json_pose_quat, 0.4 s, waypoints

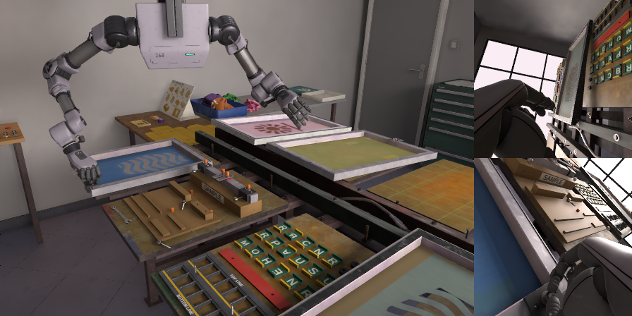R 214 -380 39, -1 -1 -100, 66 75 -1, 0, tips 15 36 108, 22 55 110, 5 44 68, -11 40 60, -27 38 55. L 427 413 282, 42 53 -74, -90 36 -26, 96, tips 15 12 123, 26 -105 124, 5 -106 125, -16 -106 122, -40 -102 103. Base. Camera 1662 -146 668, -90 23 -36, 25 97 0
{"right": {"position": [0.214, -0.380, 0.039], "rotation": [0.003, -0.352, -0.936, 0.005], "gripper": 0.000, "thumb": [0.015, 0.036, 0.108], "index": [0.022, 0.055, 0.110], "middle": [0.005, 0.044, 0.068], "ring": [-0.011, 0.040, 0.060], "little": [-0.027, 0.038, 0.055]}, "left": {"position": [0.427, 0.413, 0.282], "rotation": [0.351, -0.558, 0.747, 0.090], "gripper": 0.096, "thumb": [0.015, 0.012, 0.123], "index": [0.026, -0.105, 0.124], "middle": [0.005, -0.106, 0.125], "ring": [-0.016, -0.106, 0.122], "little": [-0.040, -0.102, 0.103]}, "base": [0.000, 0.000, 0.000]}

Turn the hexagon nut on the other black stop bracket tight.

{"right": {"position": [0.213, -0.382, 0.039], "rotation": [0.000, -0.661, -0.751, 0.001], "thumb": [0.017, 0.043, 0.105], "index": [0.021, 0.046, 0.105], "middle": [0.005, 0.044, 0.064], "ring": [-0.011, 0.042, 0.057], "little": [-0.027, 0.038, 0.053]}, "left": {"position": [0.427, 0.414, 0.282], "rotation": [0.351, -0.558, 0.746, 0.091]}}
